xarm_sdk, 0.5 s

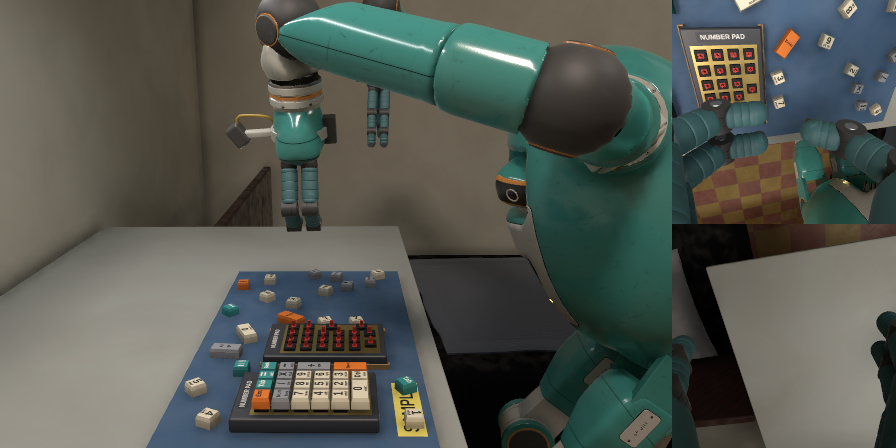R 392 -133 220, 0 0 -100, 0 100 0, 126, tips 0 -75 146, 12 74 147, -12 74 147. L 456 350 166, -3 -24 -97, 5 -97 24, 20, tips 0 20 129, 12 -18 130, -12 -18 130. Camera 337 1071 349, 11 -96 -25, -99 -12 -1
right.set_servo_cartesian([391.7, -133.2, 219.6, 180.0, -0.1, 179.9])
right.set_gripper_position(850)
right.move_thumb(0.0, -74.9, 145.6)
right.move_index(11.5, 73.6, 146.7)
right.move_middle(-11.5, 73.6, 146.7)
left.set_servo_cartesian([456.4, 350.2, 166.0, 166.4, 2.3, 2.6])
left.set_gripper_position(138)
left.move_thumb(0.0, 19.6, 129.4)
left.move_index(11.5, -17.9, 130.3)
left.move_middle(-11.5, -17.9, 130.3)

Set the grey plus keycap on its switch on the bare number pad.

right.set_servo_cartesian([391.8, -133.1, 220.5, 180.0, 0.0, 179.9])
left.set_servo_cartesian([506.4, 374.3, 115.9, 171.6, 1.6, 1.8])
left.move_thumb(0.0, 19.2, 129.3)
left.move_index(11.5, -17.6, 130.8)
left.move_middle(-11.5, -17.6, 130.8)
